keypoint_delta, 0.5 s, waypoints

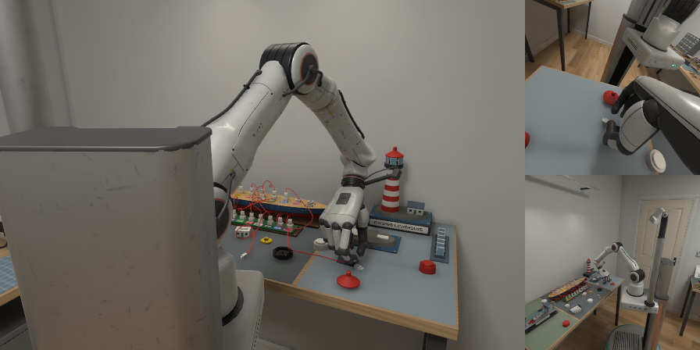R 243 506 877, 18 97 -14, -66 1 -75, 7, tips 24 46 155, 25 87 157, 9 62 106, -14 57 93, -30 56 85. Base. Camera 534, -1 29 96, 100 2 0

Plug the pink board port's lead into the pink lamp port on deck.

R504532494507499507501500500t500500500i499499500m500500500r500500500l500500499 B500500500
